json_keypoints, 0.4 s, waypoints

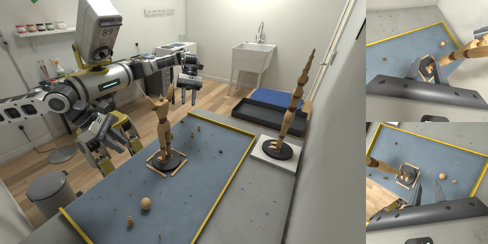R 450 -217 269, 40 39 -83, 60 -80 -8, 28. L 475 130 283, 38 -65 -66, -72 -66 24, 33. Base. Camera 867 -454 643, -49 68 -55, 82 58 -2
{"right": {"points": [402.2, -263.3, 369.1, 435.6, -197.9, 271.2, 464.5, -236.2, 267.3]}, "left": {"points": [429.4, 208.7, 361.3, 456.3, 113.0, 289.0, 494.3, 147.9, 276.5]}, "base": [0.0, 0.0, 0.000]}

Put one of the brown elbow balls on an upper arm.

{"right": {"points": [408.2, -279.0, 346.1, 443.4, -225.2, 242.0, 470.7, -264.7, 241.9]}, "left": {"points": [495.3, 245.0, 243.1, 528.3, 159.3, 161.4, 566.3, 195.8, 155.7]}, "base": [0.2, 0.0, 0.000]}
